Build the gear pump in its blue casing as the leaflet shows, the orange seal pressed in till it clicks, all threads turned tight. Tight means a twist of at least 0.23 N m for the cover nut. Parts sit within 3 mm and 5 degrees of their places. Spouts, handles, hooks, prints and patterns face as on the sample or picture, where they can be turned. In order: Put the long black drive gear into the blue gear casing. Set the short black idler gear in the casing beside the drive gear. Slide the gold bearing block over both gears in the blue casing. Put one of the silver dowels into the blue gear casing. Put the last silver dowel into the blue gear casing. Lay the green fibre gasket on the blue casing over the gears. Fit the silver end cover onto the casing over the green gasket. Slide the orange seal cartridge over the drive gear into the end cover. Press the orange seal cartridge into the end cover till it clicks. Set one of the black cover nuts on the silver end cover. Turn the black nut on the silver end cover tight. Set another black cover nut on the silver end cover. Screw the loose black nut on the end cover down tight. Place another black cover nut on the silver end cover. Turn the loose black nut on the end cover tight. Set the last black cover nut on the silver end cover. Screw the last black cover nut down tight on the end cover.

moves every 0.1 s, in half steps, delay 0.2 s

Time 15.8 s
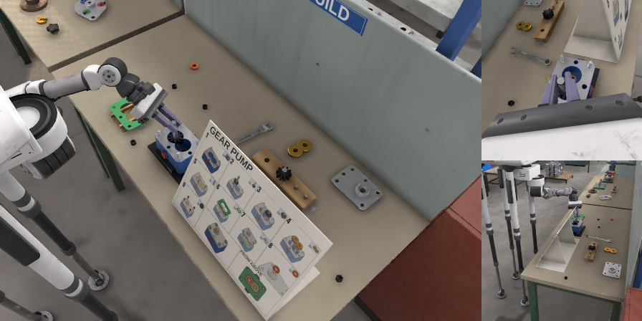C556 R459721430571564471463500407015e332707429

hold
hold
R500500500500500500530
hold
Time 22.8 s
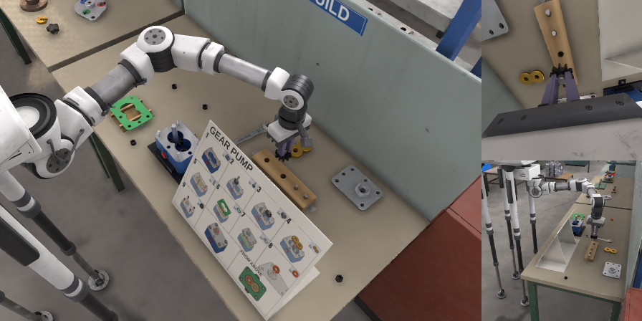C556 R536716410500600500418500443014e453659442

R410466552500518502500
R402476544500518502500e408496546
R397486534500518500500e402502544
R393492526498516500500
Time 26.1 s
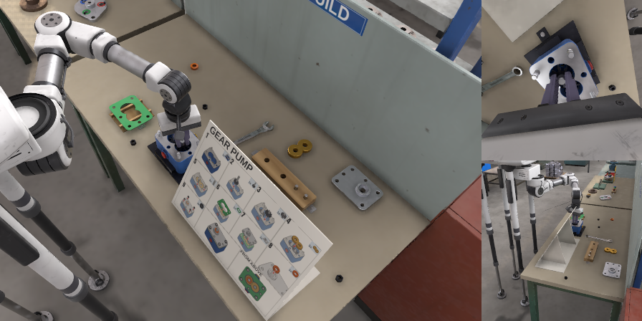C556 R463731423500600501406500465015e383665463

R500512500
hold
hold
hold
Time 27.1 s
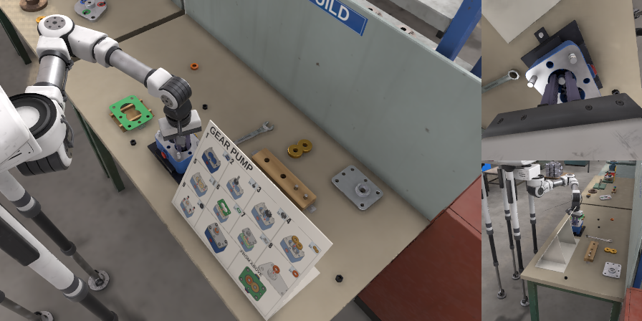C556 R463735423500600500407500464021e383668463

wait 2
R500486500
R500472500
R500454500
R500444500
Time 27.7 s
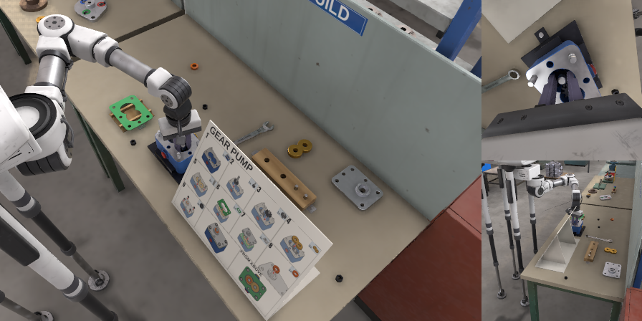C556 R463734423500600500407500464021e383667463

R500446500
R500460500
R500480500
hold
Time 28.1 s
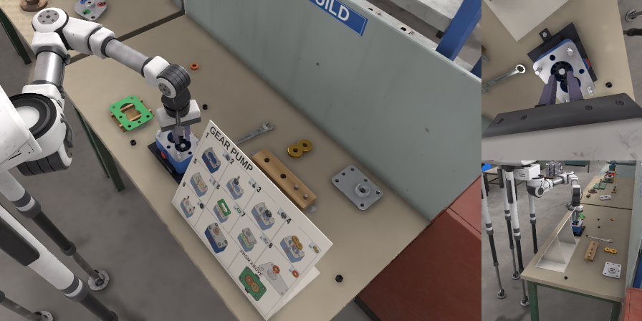C556 R463724423500600501407500464021e382662463

R500500500
hold
R500498500500502500540
R502488500500502500540
R508474502500502500540
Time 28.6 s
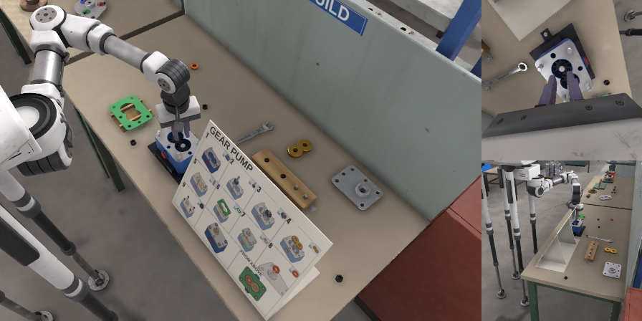C556 R463721423500600500407500464021e382660462

R526458503500506500540
R546448504500512500537
R570448505500522500500
R588454506500532500500
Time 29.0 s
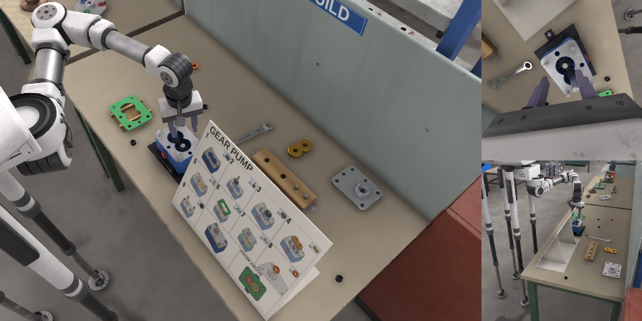C556 R467715423500600500406500467059e384658462

R598464506500538500500
R600472508500538500500
R602480508500538498500
R604486510500538498500
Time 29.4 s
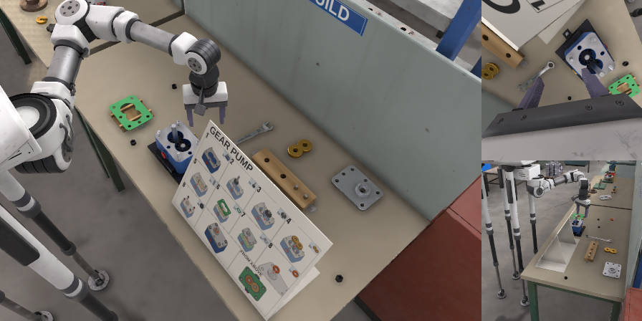C556 R484706425500600500401500489074e400654462

R604492510500540498500
R604496512500540498500
R604502512502538498500
R604508514502538498500
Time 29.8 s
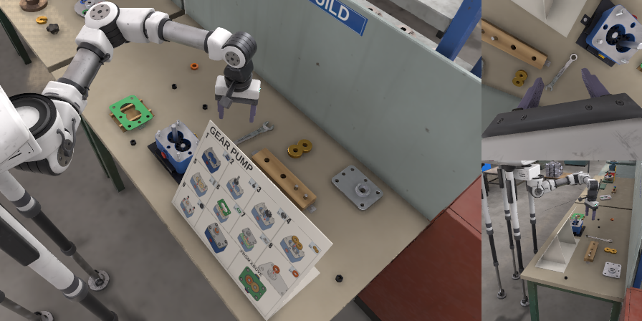C556 R505703426500600499401500517074e419655459

R604514514500538498500
R601522516500538498500
R599530516502538498500
R597540516502538498500
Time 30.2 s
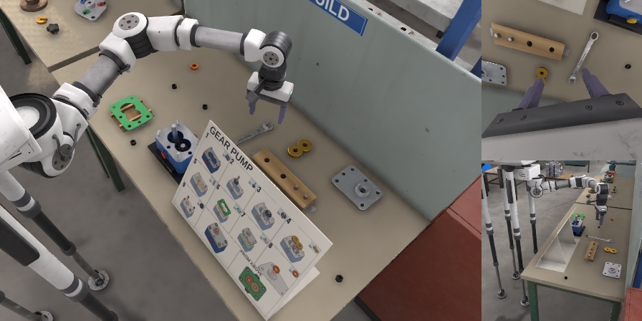C556 R526705429500600499409500542074e437657452

R591552518500538498500
R583562517500538498500
R569576517502538498500
R557586514502538498500
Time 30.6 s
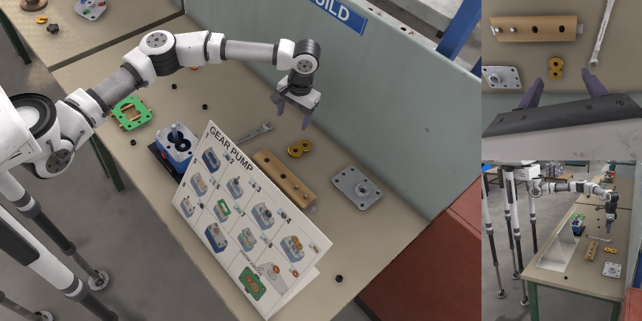C556 R545713432500600499424500565074e454662441

R540590512502530498500
R526584507500520498500
R512564504500510498500
R504542504
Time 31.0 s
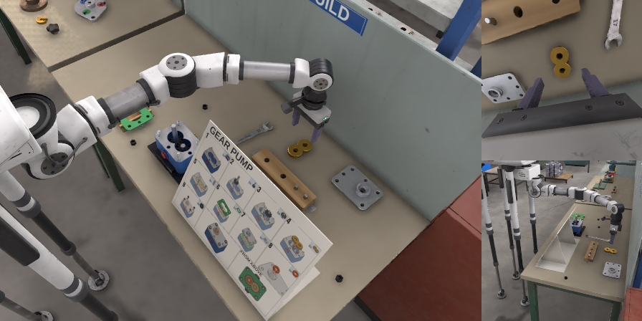C556 R555730435500600500442500581074e465670431

R500520502
R500508502502500500500
hold
R500500500
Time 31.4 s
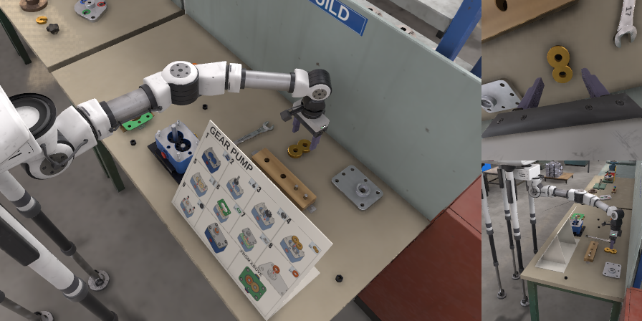C556 R556738435500600500444500583074e466675429

hold
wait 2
R496510496500500500484
R492520492
R490536492
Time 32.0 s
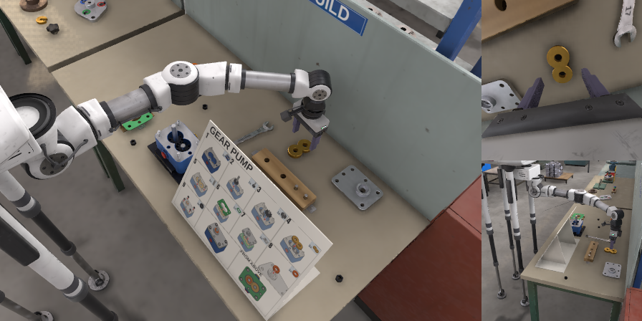C556 R556738435500600500444500583074e466675429

R494542496
R498538498
R500524498
R500512498
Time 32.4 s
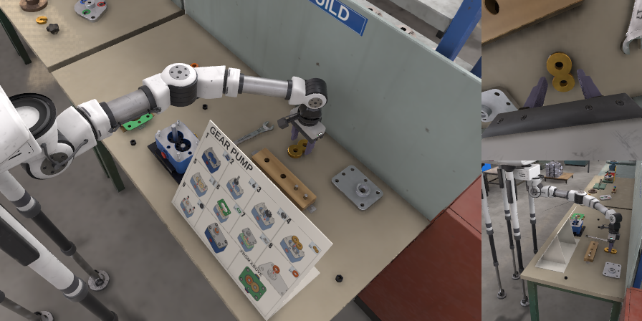C556 R555745434500600500444500583058e465678431

hold
hold
R500500500498502500476
hold
R500500500500500500500
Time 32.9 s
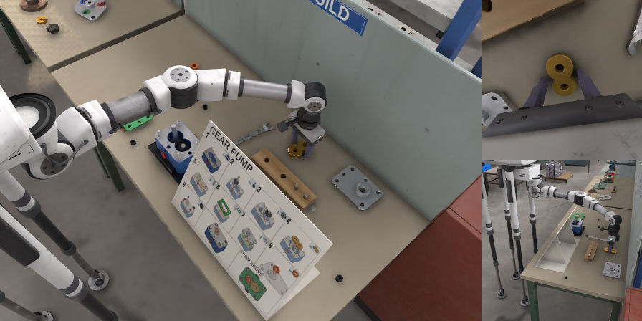C556 R555747434500600500444500583058e465680430

hold
hold
hold
hold
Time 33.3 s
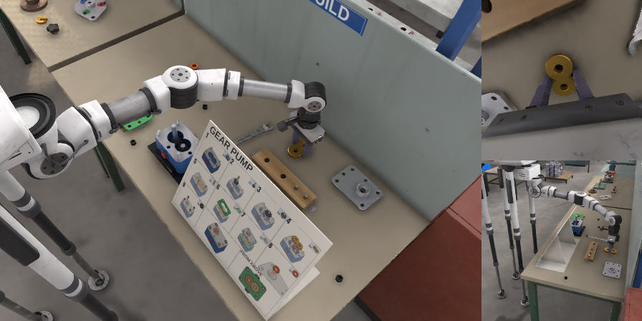C556 R555747434500600500445500583043e465680430

hold
R500486500
R498470502
R488444504500494500500
R474426505500486500500
R458420508500474500500
R446428510500466500500
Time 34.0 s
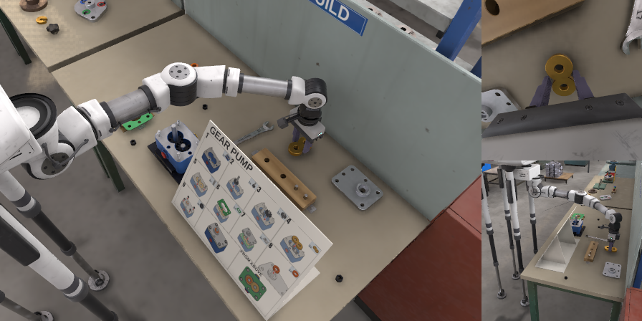C556 R554742434500600500443500583043e464677432

R435440511500462500500
R431448511498462502500
R425456511498460502500e434486549
R423458511500460502500e432486545
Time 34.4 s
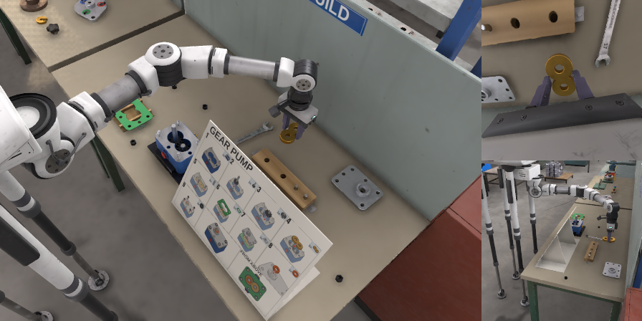C556 R546729435500600501430500571043e454669442

R421464511500460500500e430486543
R421466511500460500500e426480539
R420468509498460500500
R420470509498462502500
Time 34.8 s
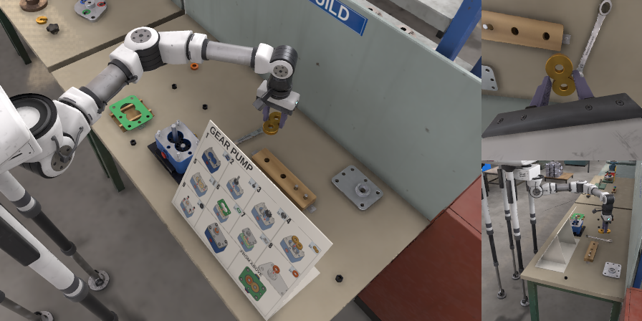C556 R529720438500600500411500546043e440666452

R418474509498462502500
R418476507500460502500
R418476505500460500500
R416476505500460500500
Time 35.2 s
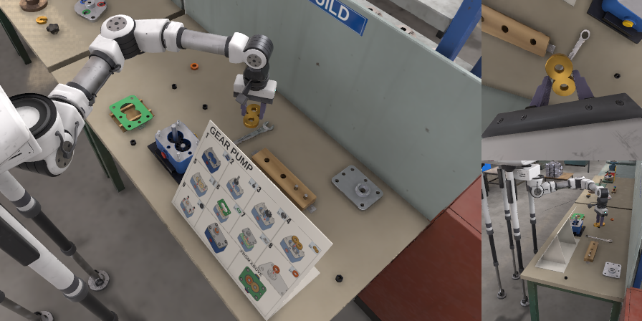C556 R513714440500600500402500520043e425662458

R416478503498460500500
R416480501498460502500
R416484499500460502500
R416484495500460500500
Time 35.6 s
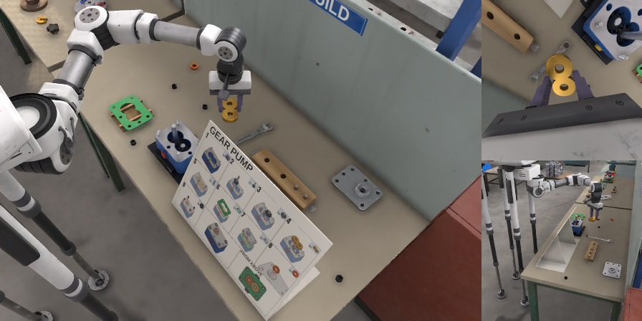C556 R498710441500600500400500496043e408659462

R418486489500462500500
R419488485498462500500
R419492477498460502500
R423498467500462502500
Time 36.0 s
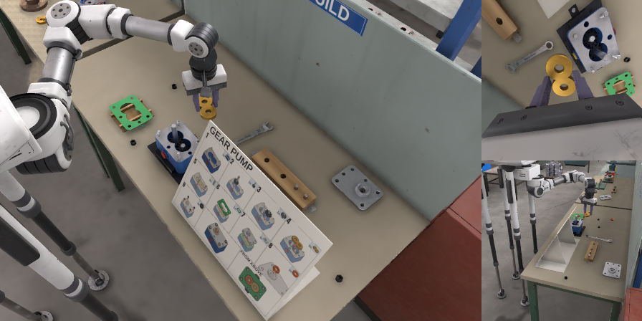C556 R479707439501600500406501465043e391657463

R436510453500470502500
R454522448500478500500
R474530459498486500500
R489526478
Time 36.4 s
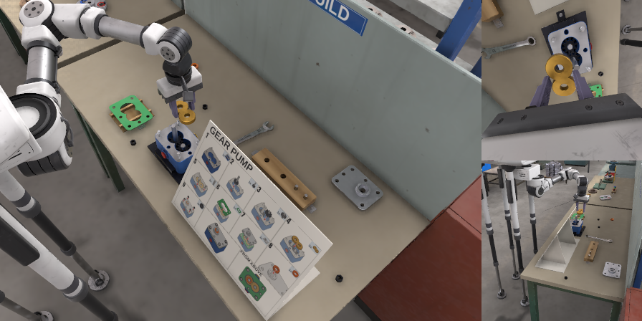C556 R463707433500600500418500442043e378654461

R498516492
hold
hold
hold
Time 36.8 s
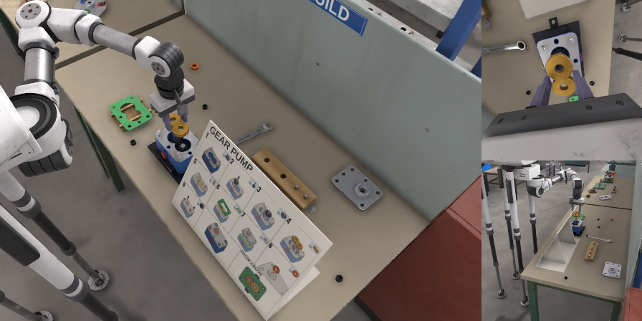C556 R460712427500600499422500437043e376656461

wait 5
R500506500502500500500
R498516498
R498522498
R500526500
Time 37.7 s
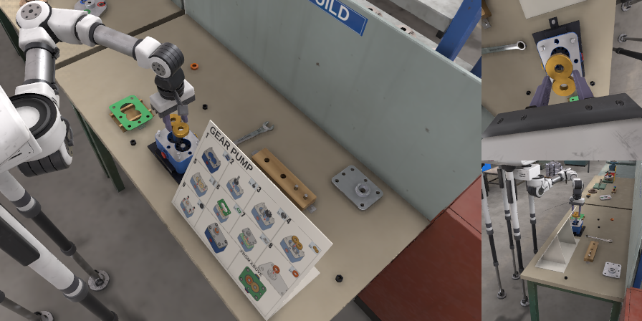C556 R460713427500600500422500437043e376656461

R500532500
R500540498
R500542498
R500542500
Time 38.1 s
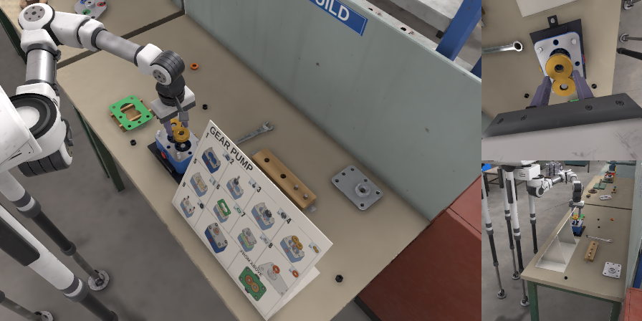C556 R460719427500600500422500437043e376659461

R500534500
R500524500
R500516500
R500512500
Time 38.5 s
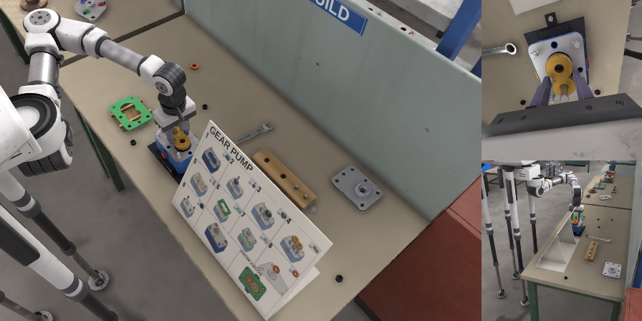C556 R460728427500600500422500437043e377663462

R500506500
hold
R500498500
hold
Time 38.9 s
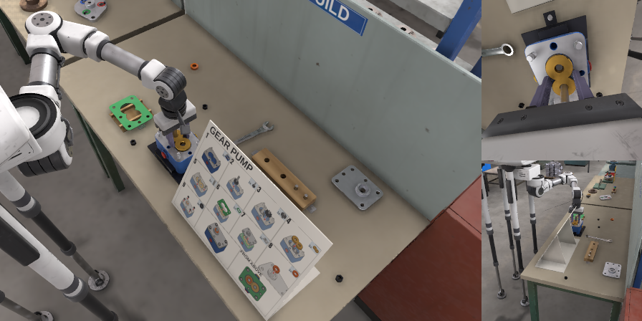C556 R460731427500600501422500437043e377664462

R500500500500500500512
hold
hold
hold
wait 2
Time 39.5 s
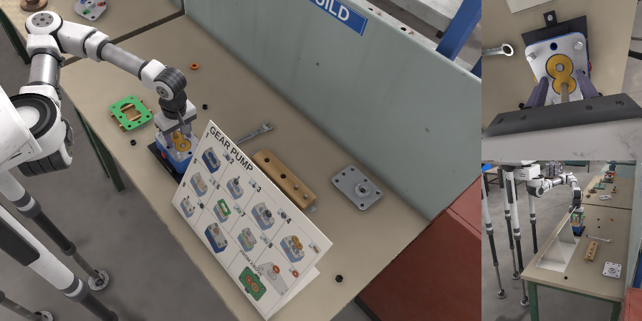C556 R460731427500600501422500437055e377664462

R500488500500500500486
R500472500
R500452500e494484498
R502434502
R506412506
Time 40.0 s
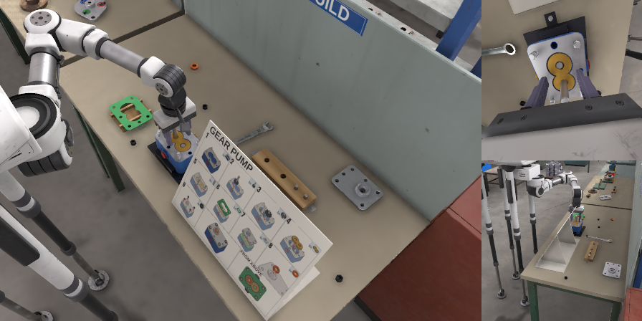C556 R460727427500600501422500437055e377663462

R514398509
R530394509
R548400508
R570416503
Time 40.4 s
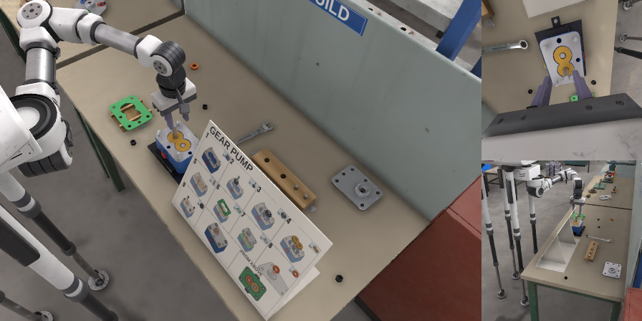C556 R462709428500600501422501437041e377656461

R588434496
R603458484
R609476476
R611492469498502498500
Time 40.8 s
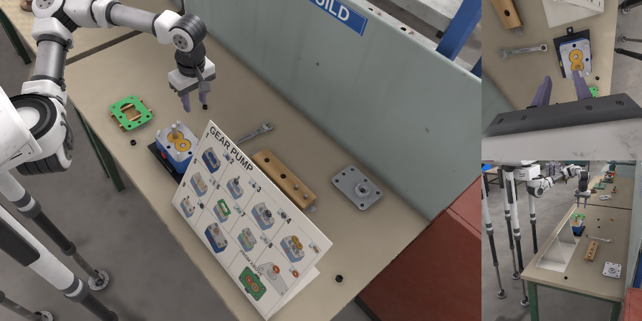C556 R477693428500600500422500437041e390646460

R612502463494506494500
R610514456490510492500
R608522454488512490500
R606530452486512489500
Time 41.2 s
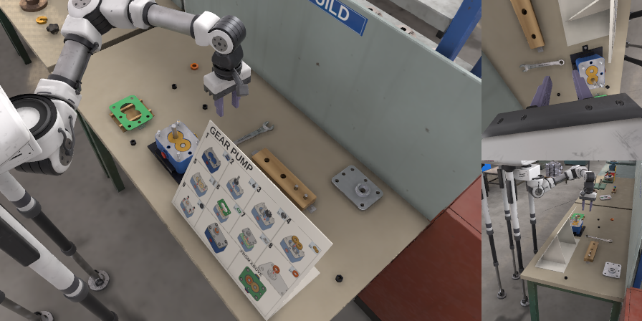C556 R499691421502600497420500439041e413644457

R604536450486512489500
R600546448486512489500
R596554448486512491500
R588564450486512491500
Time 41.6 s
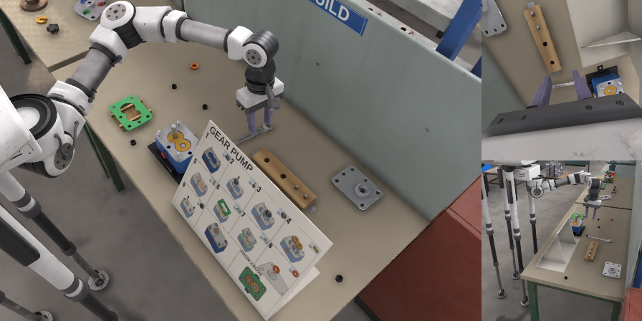C556 R521697412507599488415500447041e431650453

R582572453486512491500
R570584459486510489500
R558594464486510491500
R541596474488510494500
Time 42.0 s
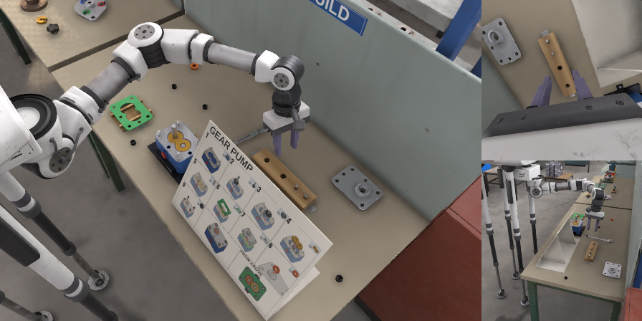C556 R538710402511597477411499454041e446660447

R527590483490508494500
R512568491494504496500
R504544496
R502520500
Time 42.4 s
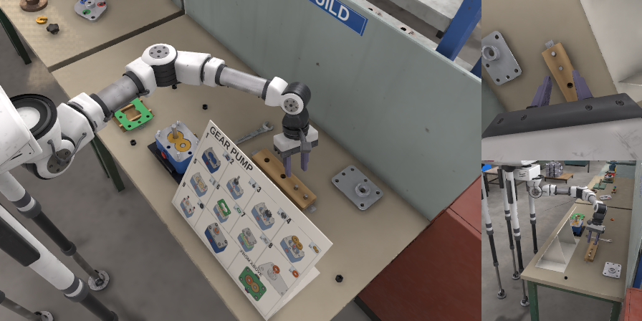C556 R546726397513595470409499459041e452673443

R500508500
hold
hold
hold
hold
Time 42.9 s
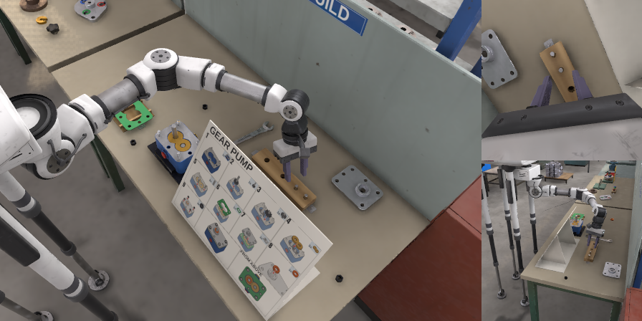C556 R546732397514594469409500460041e453677443

hold
R504510492498500500484
R511522484
R511538482
R509544486
R504540492
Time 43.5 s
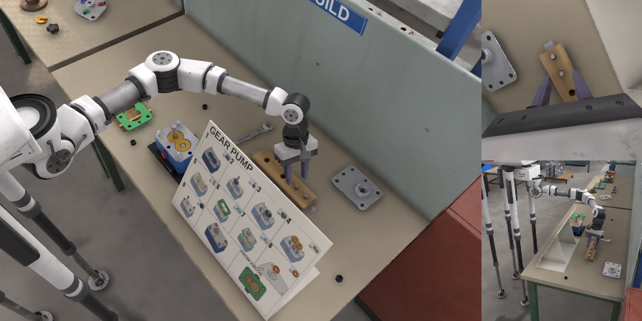C556 R547735395513594468408499460041e454678442

R502528498
R500514500
hold
hold
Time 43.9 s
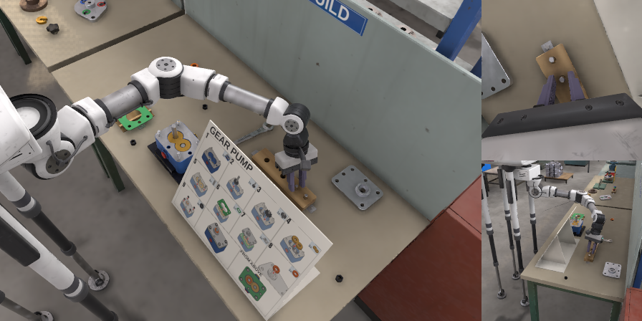C556 R548742393513594468408499460025e455682441

hold
R500500500500500500475
hold
hold
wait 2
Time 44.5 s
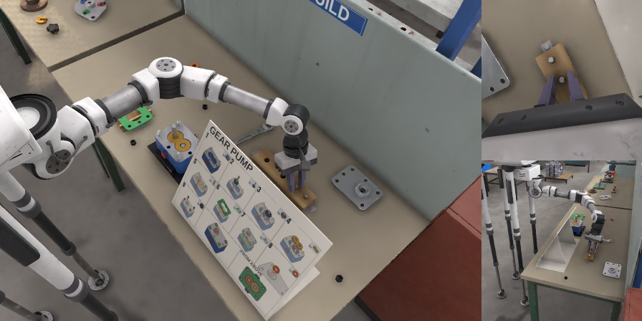C556 R548742393514594468409500460016e455682441

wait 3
R500488500
R500474500
R498460502
R492450506
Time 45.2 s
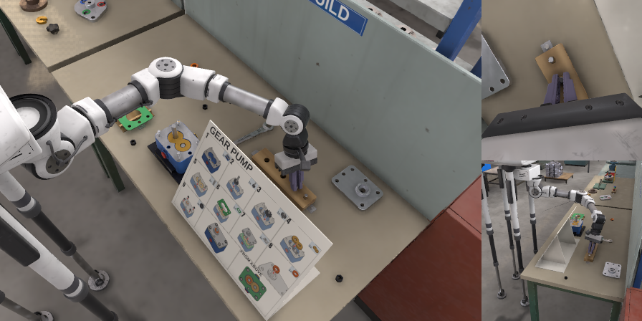C556 R548742393513594468409500460008e455682441

R471442521
R448440538
R430444551
R418454557
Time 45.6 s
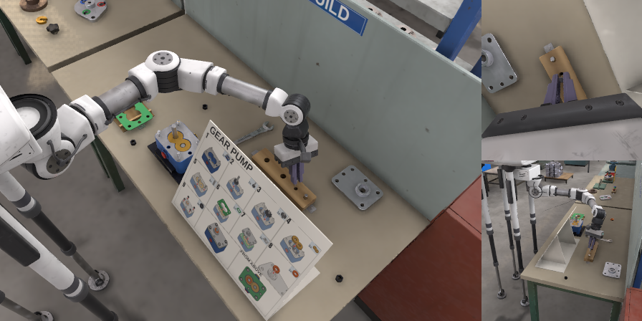C556 R546732395514594468409500460008e453677443

R412464558
R408470558
R406476556
R406478554500498500500
